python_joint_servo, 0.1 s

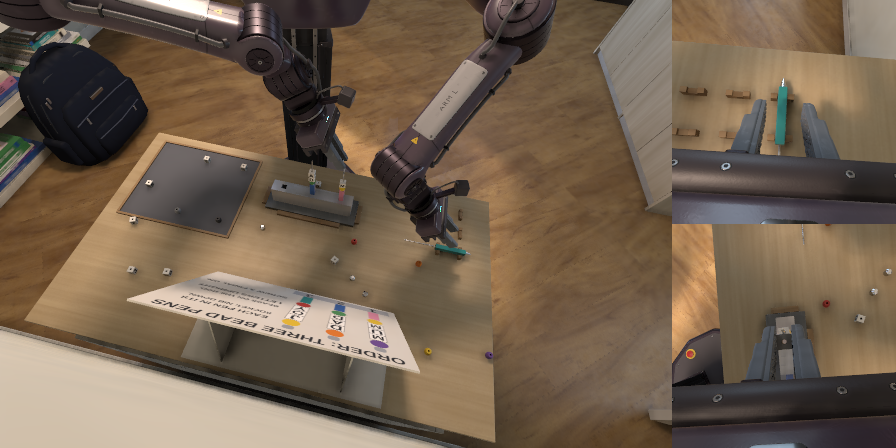R joints 91 32 -108 123 -45 -18 -76, 378 45 263, 18 47 -86, 94 -35 0, 13. L joints 82 19 -126 76 -83 -32 49, 522 298 142, 24 66 -71, 94 -35 0, 32. Torso joints 737. Base. Camera 835 -51 786, -49 11 -86, 12 99 5
right.servo_j([1.592, 0.552, -1.877, 2.141, -0.793, -0.306, -1.334])
right.gripper.move(0.013)
left.servo_j([1.429, 0.326, -2.192, 1.325, -1.456, -0.560, 0.857])
left.gripper.move(0.032)
torso.move(0.737)
base.move(0.000, 0.000, 0.000)

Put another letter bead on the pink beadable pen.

right.servo_j([1.589, 0.538, -1.875, 2.128, -0.791, -0.295, -1.348])
right.gripper.move(0.000)
